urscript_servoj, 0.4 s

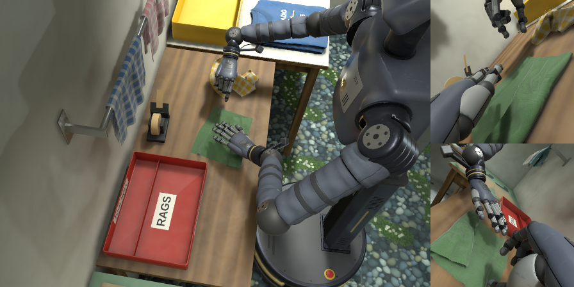R joints 13 43 -22 74 110 -75 -98, 444 -259 868, 4 41 -91, 9 91 41, 25, tips 15 19 124, 15 75 125, 6 43 74, -10 40 66, -22 39 60. L joints 44 20 -112 92 -34 -46 98, 400 -70 796, 31 -23 -92, -68 63 -38, 30, tips 55 -104 75, 27 -144 97, 4 -154 102, -17 -144 98, -39 -121 88. Torso joints 825. Base. Camera 427 765 2099, 3 -54 -84, -99 -10 3
servoj([0.2278, 0.7493, -0.3865, 1.2921, 1.9152, -1.3045, -1.7021]) # right
rq_move(189) # right
set_thumb([0.015, 0.019, 0.124]) # right
set_index([0.015, 0.075, 0.125]) # right
set_middle([0.006, 0.043, 0.074]) # right
set_ring([-0.010, 0.040, 0.066]) # right
set_little([-0.022, 0.039, 0.060]) # right
servoj([0.7732, 0.3476, -1.9496, 1.6036, -0.5953, -0.8101, 1.7159]) # left
rq_move(175) # left
set_thumb([0.055, -0.104, 0.075]) # left
set_index([0.027, -0.144, 0.097]) # left
set_middle([0.004, -0.154, 0.102]) # left
set_ring([-0.017, -0.144, 0.098]) # left
set_little([-0.039, -0.121, 0.088]) # left
set_torso([0.825])
set_base([0.000, 0.000, 0.0000])

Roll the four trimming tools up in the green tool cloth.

servoj([0.2678, 0.7547, -0.4809, 1.4054, 1.7663, -1.2436, -1.5611]) # right
rq_move(167) # right
set_thumb([0.015, 0.014, 0.124]) # right
set_index([0.015, 0.080, 0.125]) # right
set_little([-0.021, 0.039, 0.060]) # right
servoj([1.0470, 0.5197, -2.0619, 1.6509, -0.4374, -0.4106, 1.6540]) # left
set_middle([0.005, -0.154, 0.102]) # left
set_little([-0.039, -0.123, 0.086]) # left
